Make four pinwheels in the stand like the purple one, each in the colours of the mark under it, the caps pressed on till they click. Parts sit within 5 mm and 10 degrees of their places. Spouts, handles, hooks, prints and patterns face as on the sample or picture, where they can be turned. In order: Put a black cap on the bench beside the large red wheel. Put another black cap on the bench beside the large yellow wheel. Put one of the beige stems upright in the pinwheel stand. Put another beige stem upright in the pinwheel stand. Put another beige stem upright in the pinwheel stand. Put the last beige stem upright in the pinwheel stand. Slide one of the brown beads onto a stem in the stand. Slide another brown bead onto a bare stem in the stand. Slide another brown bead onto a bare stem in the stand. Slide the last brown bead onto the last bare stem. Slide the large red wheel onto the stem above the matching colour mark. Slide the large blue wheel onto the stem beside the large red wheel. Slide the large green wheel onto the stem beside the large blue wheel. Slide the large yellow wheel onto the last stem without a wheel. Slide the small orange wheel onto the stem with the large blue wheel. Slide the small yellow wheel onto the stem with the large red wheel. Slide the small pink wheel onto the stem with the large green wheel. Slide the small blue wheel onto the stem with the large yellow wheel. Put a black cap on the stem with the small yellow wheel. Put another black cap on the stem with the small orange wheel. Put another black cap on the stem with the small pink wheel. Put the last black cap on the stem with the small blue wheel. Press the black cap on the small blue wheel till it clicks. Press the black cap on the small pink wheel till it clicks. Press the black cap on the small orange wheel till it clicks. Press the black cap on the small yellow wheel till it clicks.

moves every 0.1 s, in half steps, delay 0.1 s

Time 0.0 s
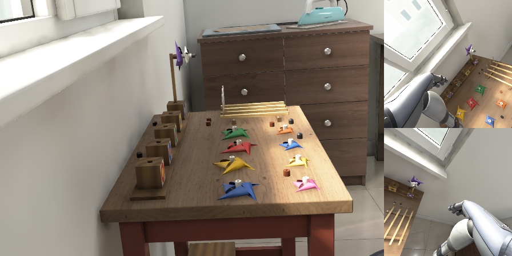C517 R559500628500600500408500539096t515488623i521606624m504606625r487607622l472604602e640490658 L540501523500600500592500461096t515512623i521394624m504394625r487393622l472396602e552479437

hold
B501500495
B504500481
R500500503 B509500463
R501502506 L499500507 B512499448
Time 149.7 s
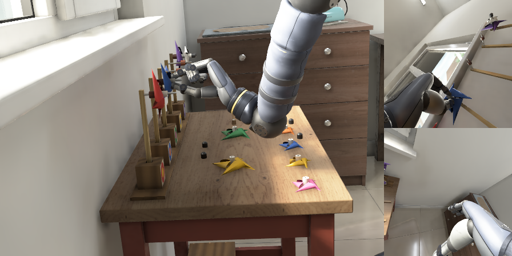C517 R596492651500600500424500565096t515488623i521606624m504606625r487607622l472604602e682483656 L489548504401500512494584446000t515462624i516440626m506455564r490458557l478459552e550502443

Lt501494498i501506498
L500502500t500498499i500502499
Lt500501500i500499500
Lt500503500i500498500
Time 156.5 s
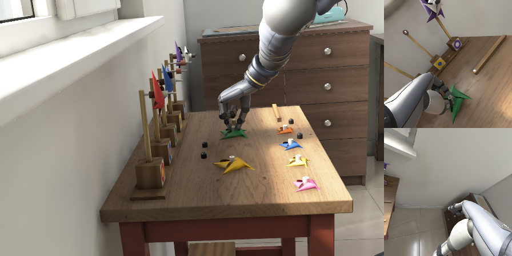C517 R596492651500600500424500565096t515488623i521606624m504606625r487607622l472604602e682483656 L522590551494600502592506462000t515461624i516439626m507457571r490460563l479461557e544512466

Lm500500497r500500497l501499498
hold
Lm500500497r500499498l500500498
hold
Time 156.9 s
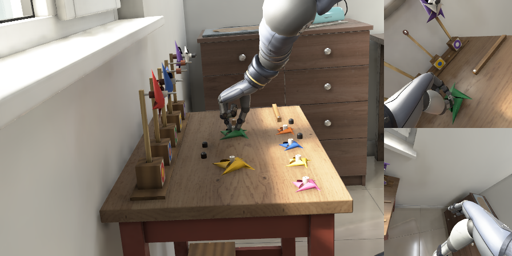C517 R596492651500600500424500565096t515488623i521606624m504606625r487607622l472604602e682483656 L522590551494600502592506462000t515461624i516439626m507456567r490460560l479460554e544512466

hold
Lt501493498m500499499r499499499l500499499
hold
hold
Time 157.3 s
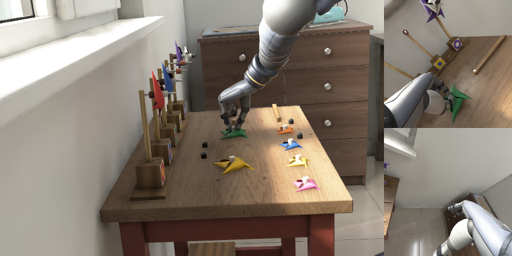C517 R596492651500600500424500565096t515488623i521606624m504606625r487607622l472604602e682483656 L522590551494600502592506462000t515461624i516439626m507456565r490459558l479460553e544512466

L501482498500502510500
L504462498498504522500
L503452497499504530500
L499450492498504534500
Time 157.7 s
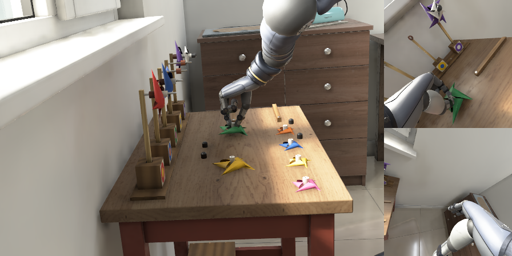C517 R596492651500600500424500565096t515488623i521606624m504606625r487607622l472604602e682483656 L522586551486599502591513461000t515462624i516440626m507455565r490458558l478459552e544512465

L497454487498506537500
L497458485497506539500
L497464485497504539500
L494466485498504537500e501500496
